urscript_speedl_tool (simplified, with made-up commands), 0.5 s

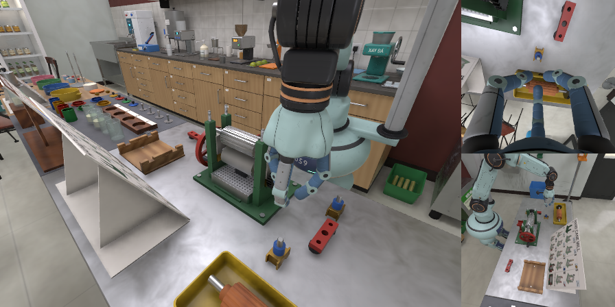R 92 242 273, 0 100 2, 48 1 -88, 21, tips 0 -19 146, 16 9 146, -16 9 146. Base. Camera 424, -1 52 85, 100 1 0

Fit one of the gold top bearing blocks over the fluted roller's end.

speedl(in_tool([0.000, 0.001, 0.145, 0.02, 0.01, -0.55]), a=5)
rq_move(210)
set_thumb([0.000, 0.000, 0.000])
set_index([0.000, 0.000, 0.000])
set_middle([0.000, 0.000, 0.000])
set_base([0.000, 0.000, 0.000])
